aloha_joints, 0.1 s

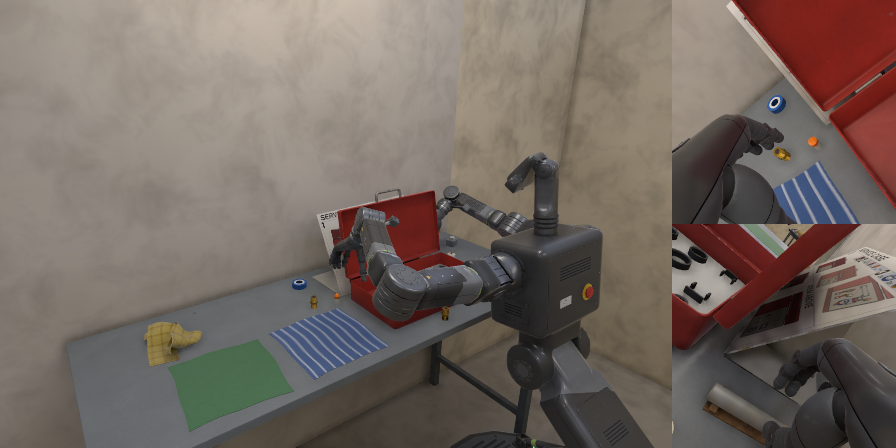R joints 83 18 -40 38 95 -94 -76, 637 -136 70, 0 24 -97, -3 97 24, 33, tips 15 23 124, 23 71 125, 6 72 125, -10 40 66, -21 39 59. L joints 43 104 -17 122 92 -68 30, 399 408 171, 0 0 -100, -100 0 0, 96, tips 15 12 123, 21 -106 124, 4 -106 125, -13 -107 122, -28 -104 102. Torso joints 205. Base. Camera -646 1130 782, 79 -50 -34, -54 -84 -1
[0.751, 1.808, -0.290, 2.130, 1.612, -1.181, 0.518, 1.00, 0.015, 0.012, 0.123, 0.021, -0.106, 0.124, 0.004, -0.106, 0.125, -0.013, -0.107, 0.122, -0.028, -0.104, 0.102, 1.454, 0.311, -0.691, 0.656, 1.660, -1.642, -1.324, 0.35, 0.015, 0.023, 0.124, 0.023, 0.071, 0.125, 0.006, 0.072, 0.125, -0.010, 0.040, 0.066, -0.021, 0.039, 0.059, 0.205, 0.000, 0.000, 0.000]

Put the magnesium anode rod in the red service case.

[0.751, 1.808, -0.290, 2.130, 1.612, -1.181, 0.518, 1.00, 0.015, 0.012, 0.123, 0.021, -0.106, 0.124, 0.004, -0.106, 0.125, -0.013, -0.107, 0.122, -0.028, -0.104, 0.102, 1.445, 0.307, -0.691, 0.652, 1.656, -1.634, -1.332, 0.30, 0.015, 0.024, 0.124, 0.023, 0.070, 0.125, 0.006, 0.071, 0.125, -0.010, 0.040, 0.066, -0.021, 0.039, 0.059, 0.205, 0.000, 0.000, 0.000]
